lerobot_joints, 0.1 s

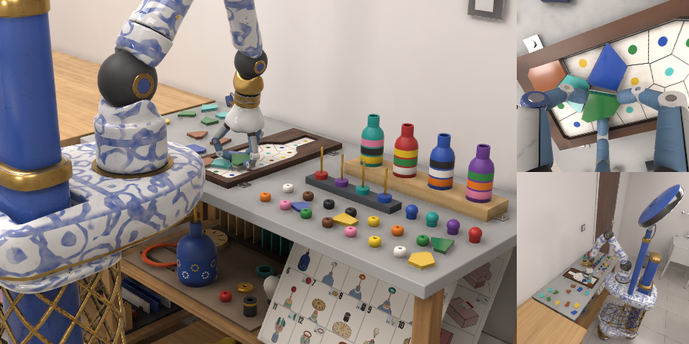R joints 1 34 9 127 14 18 40, 424 83 19, 2 17 -99, 67 -73 -11, 44, tips 0 -31 132, 26 15 132, -26 15 132. Torso joints 519. Base. Camera -812 -1275 708, 64 67 -36, 72 -69 0
{"j1.pos": 1.2, "j2.pos": 33.9, "j3.pos": 8.9, "j4.pos": 126.7, "j5.pos": 14.4, "j6.pos": 17.9, "j7.pos": 40.2, "grip.pos": 31, "thumb_x.pos": 0.0, "thumb_y.pos": -30.8, "thumb_z.pos": 132.2, "index_x.pos": 25.8, "index_y.pos": 15.0, "index_z.pos": 132.1, "middle_x.pos": -26.0, "middle_y.pos": 14.9, "middle_z.pos": 132.2, "t1.pos": 518.7, "forward.pos": 0.0, "left.pos": 0.0, "turn_left.pos": 0.0}

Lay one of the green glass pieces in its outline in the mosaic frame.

{"j1.pos": 1.1, "j2.pos": 34.1, "j3.pos": 8.9, "j4.pos": 126.8, "j5.pos": 14.4, "j6.pos": 17.6, "j7.pos": 40.2, "grip.pos": 21, "thumb_x.pos": 0.0, "thumb_y.pos": -28.8, "thumb_z.pos": 131.8, "index_x.pos": 23.1, "index_y.pos": 13.4, "index_z.pos": 130.9, "middle_x.pos": -23.1, "middle_y.pos": 13.5, "middle_z.pos": 131.0, "t1.pos": 518.8, "forward.pos": 0.0, "left.pos": 0.2, "turn_left.pos": 0.0}
